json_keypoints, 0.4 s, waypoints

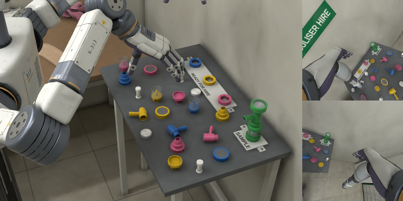R 495 -165 491, 0 0 -100, 100 0 0, 96, tips 15 -12 123, 21 106 124, 4 106 125, -13 107 122, -28 104 102. L 584 226 476, 0 0 -100, -100 0 0, 96, tips 15 12 123, 21 -106 124, 4 -106 125, -13 -107 122, -28 -104 102. Base. Camera 519 -1068 1186, -3 75 -66, 100 3 -1
{"right": {"points": [495.1, -164.7, 611.4, 437.1, -164.6, 491.4, 553.1, -164.6, 491.4], "thumb": [14.9, -12.0, 123.1], "index": [21.1, 105.6, 124.2], "middle": [3.9, 106.3, 125.3], "ring": [-12.6, 106.7, 121.6], "little": [-28.1, 104.4, 102.2]}, "left": {"points": [584.6, 225.8, 596.4, 526.3, 225.8, 476.6, 642.3, 225.8, 476.3], "thumb": [15.1, 12.0, 123.1], "index": [21.1, -105.7, 124.2], "middle": [4.0, -106.2, 125.3], "ring": [-12.5, -106.9, 121.5], "little": [-28.1, -104.4, 102.2]}, "base": [0.0, 0.0, 0.000]}

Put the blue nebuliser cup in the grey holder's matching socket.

{"right": {"points": [493.9, -165.2, 611.8, 435.9, -165.2, 491.8, 551.9, -165.3, 491.8]}, "left": {"points": [583.1, 225.1, 597.1, 525.1, 225.1, 477.2, 641.1, 225.1, 477.1]}, "base": [68.5, 29.6, -0.096]}
